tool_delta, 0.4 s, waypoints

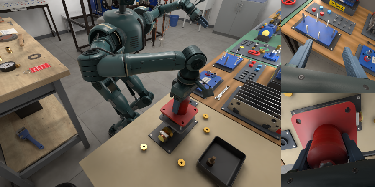R 160 416 390, 1 100 0, -70 1 -71, 54. L 458 308 1065, 76 55 -35, -42 1 -91, 60. Base. Camera 1354, 1 67 74, 100 -1 0

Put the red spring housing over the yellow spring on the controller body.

R499500518500500500490 L500500500 B500500500
